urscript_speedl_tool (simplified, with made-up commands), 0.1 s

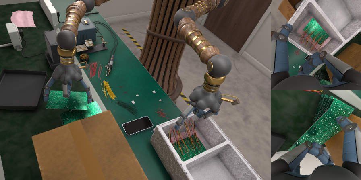R -209 802 619, 2 91 -41, 6 -41 -91, 0, tips 0 34 116, 100 0 182, 0 -6 142, -100 0 182. L 385 718 506, 7 99 -14, 43 -16 -89, 0, tips 0 -34 116, 109 0 180, 0 5 142, -110 0 179. Camera 962, 11 74 66, 99 -14 0

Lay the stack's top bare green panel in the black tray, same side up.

right: speedl(in_tool([-0.120, -0.070, -0.014, 0.00, -0.29, 0.67]), a=5)
right: rq_move(255)
right: set_thumb([0.000, 0.000, 0.000])
right: set_index([0.000, 0.000, 0.000])
right: set_middle([0.000, 0.000, 0.000])
right: set_ring([0.000, 0.000, 0.000])
left: speedl(in_tool([-0.001, -0.001, 0.000, 0.00, 0.00, 0.00]), a=5)
left: rq_move(255)
left: set_thumb([0.000, 0.000, 0.000])
left: set_index([0.000, 0.000, 0.000])
left: set_middle([0.000, 0.000, 0.000])
left: set_ring([0.000, 0.000, 0.000])
